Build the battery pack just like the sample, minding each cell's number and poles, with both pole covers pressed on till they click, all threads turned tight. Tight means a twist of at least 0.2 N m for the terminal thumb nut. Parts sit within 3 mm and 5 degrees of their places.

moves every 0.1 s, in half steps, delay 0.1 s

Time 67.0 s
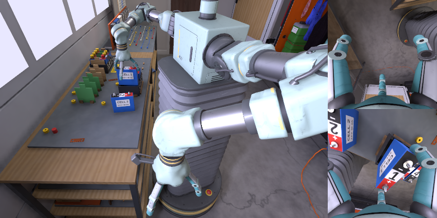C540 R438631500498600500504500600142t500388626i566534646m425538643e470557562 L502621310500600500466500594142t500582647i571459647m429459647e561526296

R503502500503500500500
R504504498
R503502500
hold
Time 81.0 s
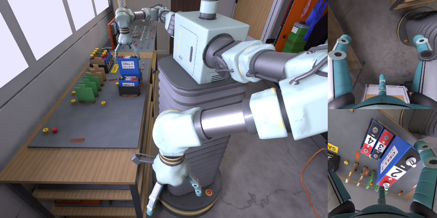C540 R440617529500600500498500400142t500388626i575536643m434535647e495562572 L502621310500600500466500594142t500582647i571459647m429459647e561526296

hold
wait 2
R504490498
R505490497
R505490494
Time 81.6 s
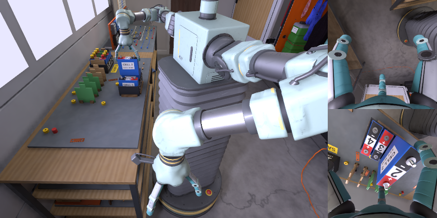C540 R440618529500600500498500400142t500388626i575536643m434535647e496562572 L502621310500600500466500594142t500582647i571459647m429459647e561526296

hold
R505488494
hold
hold
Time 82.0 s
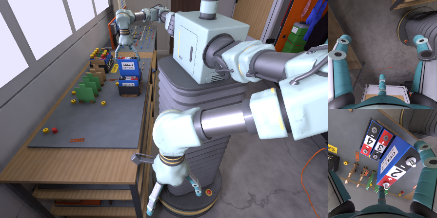C540 R440618529500600500499500400142t500388626i575536643m434535647e495562572 L502621310500600500466500594142t500582647i571459647m429459647e561526296

hold
R501500498498502503500
R498512499496502505500
R498528499
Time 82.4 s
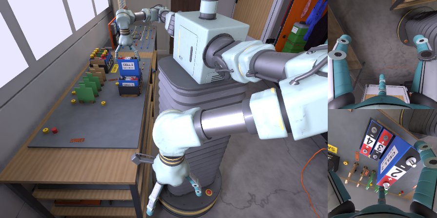C540 R440619529499600500498500400142t500388626i575536643m434535647e496562572 L502621310500600500466500594142t500582647i571459647m429459647e561526296

R500538497498500503500
R501540498
R502536497
R503524500
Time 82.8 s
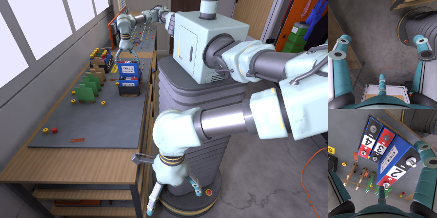C540 R439627529498600500498500400142t500388626i575536643m434535647e496562572 L502621310500600500466500594142t500582647i571459647m429459647e561526296

R504510498
hold
hold
hold
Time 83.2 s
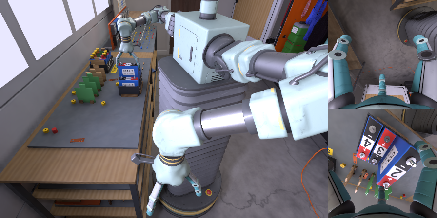C540 R439629529498600500498500400142t500388626i575536643m434535647e496562572 L502621310500600500466500594142t500582647i571459647m429459647e561526296

hold
hold
hold
hold
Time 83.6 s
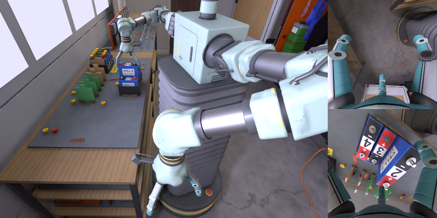C540 R439629529498600500498500400142t500388626i575536643m434535647e496562572 L502621310500600500466500594142t500582647i571459647m429459647e561526296

hold
R501492498
R501494498
R501496498
R501496498
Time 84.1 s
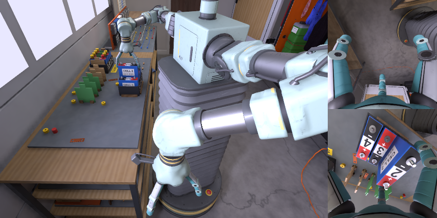C540 R439630529498600500498500400142t500388626i575536643m434535647e495562572 L502621310500600500466500594142t500582647i571459647m429459647e561526296

R501498498
R502500497
R504504498
R504504498
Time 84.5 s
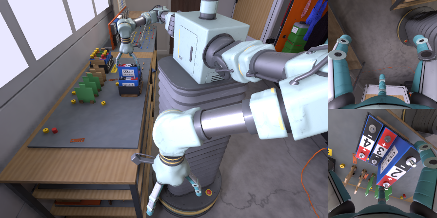C540 R439631529498600500498500400142t500388626i575536643m434535647e495562572 L502621310500600500466500594142t500582647i571459647m429459647e561526296

R504502498
hold
hold
hold
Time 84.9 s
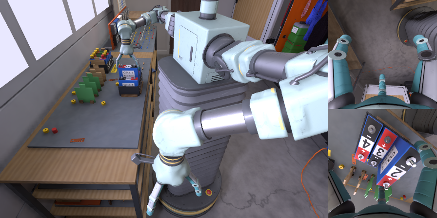C540 R439633529498600500498500400142t500388626i576535643m434535647e495562572 L502621310500600500466500594142t500582647i571459647m429459647e561526296

hold
R503506500
R503524500
R504546501496500502500e491506495
R503558500e487506494
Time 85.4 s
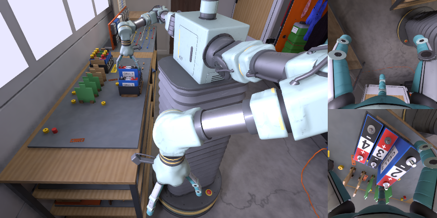C540 R439637529498600500498500400142t500388626i576535643m434535647e494562572 L502621310500600500466500594142t500582647i571459647m429459647e561526296

R503558500
R503552500499500502500
R504540498
R504528498
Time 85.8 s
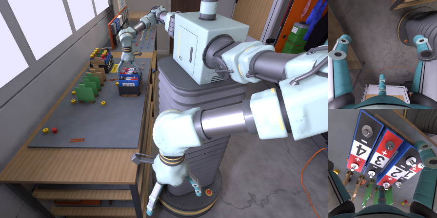C540 R439647529497600500498500400142t500388626i576535643m435535647e491563571 L502621310500600500466500594142t500582647i571459647m429459647e561526296

hold
R503500500
hold
hold
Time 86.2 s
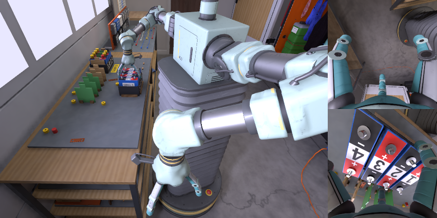C540 R439650529497600500498500400142t500388626i576535643m435535647e490562571 L502621310500600500466500594142t500582647i571459647m429459647e561526296

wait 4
R501492498
hold
hold
hold
Ri511507493m490506497
Ri517511489m481511491
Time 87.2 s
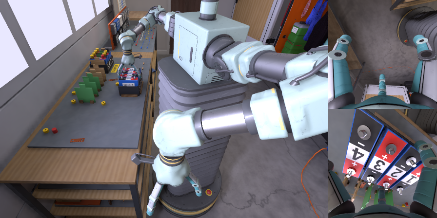C540 R439650529497600500498500400142t500388626i577536643m434535647e490562571 L502621310500600500466500594142t500582647i571459647m429459647e561526296

Rm478513488
R504502501500500500500i512509492m479512487
Ri505507496m490508493
Ri499505500
